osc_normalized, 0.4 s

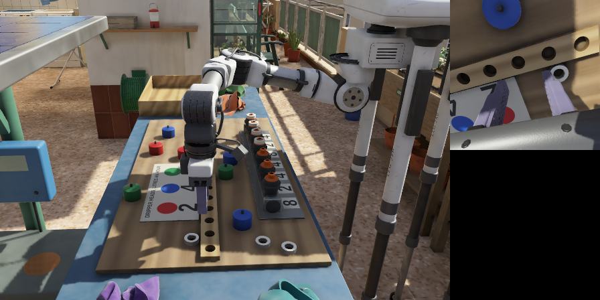R 649 401 82, -1 -1 -100, -1 100 -1, 46. Base. Camera 577 1125 548, 3 -91 -42, -100 -3 0

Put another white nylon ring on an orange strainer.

[0.132, 0.279, -0.131, -0.008, -0.002, 0.010, 0.17, 0.000, 0.000, 0.000]
